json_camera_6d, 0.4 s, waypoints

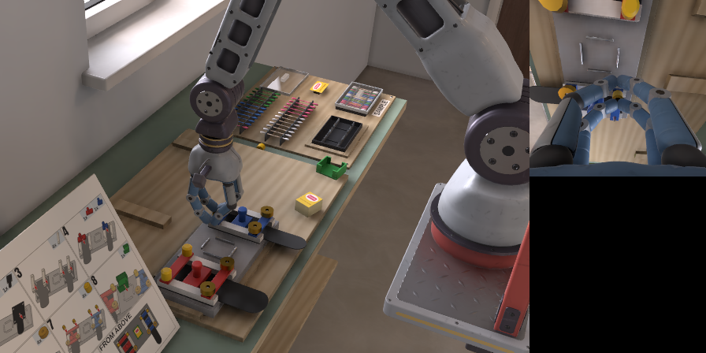R -95 66 1354, -6 82 57, -96 -21 20, 0, tips 19 -7 146, 18 6 147, -18 6 144, -18 -7 144. Camera 899, 6 -83 -56
{"arm": {"position": [-0.095, 0.066, 1.354], "rotation": [-0.282, 0.537, -0.795, -0.957, -0.212, 0.196], "gripper": 0.000, "thumb": [0.019, -0.007, 0.146], "index": [0.018, 0.006, 0.147], "middle": [-0.018, 0.006, 0.144], "ring": [-0.018, -0.007, 0.144]}}

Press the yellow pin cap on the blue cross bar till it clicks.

{"arm": {"position": [-0.086, 0.036, 1.366], "rotation": [-0.507, 0.422, -0.752, -0.861, -0.297, 0.414], "gripper": 0.000, "thumb": [0.019, -0.010, 0.145], "index": [0.018, 0.007, 0.146], "middle": [-0.018, 0.006, 0.145], "ring": [-0.018, -0.007, 0.145]}}
